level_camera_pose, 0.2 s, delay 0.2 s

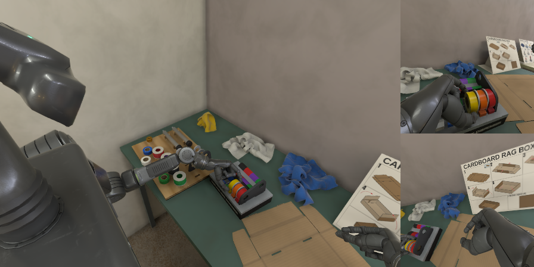R 356 532 274, -52 62 59, 84 26 47, 3, tips 15 33 124, 16 60 125, 6 44 74, -10 40 66, -21 39 60. L 115 665 548, 50 68 -54, -84 23 -48, 32, tips 15 -14 125, 15 -78 126, 6 -45 62, -10 -42 56, -22 -42 51. Base. Camera 741, -2 60 80, 100 3 0
R589633318448562559584526547003t500500500i500500500m500500500r500500500l500500500 L529666387550568446416523452032t500500500i500500500m500500500r500500500l500500500 B500500500

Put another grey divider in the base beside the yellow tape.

Rt500499500l500500499 L523656396546574451415520451037t500504500i500495500m500502509r501502506l500502504
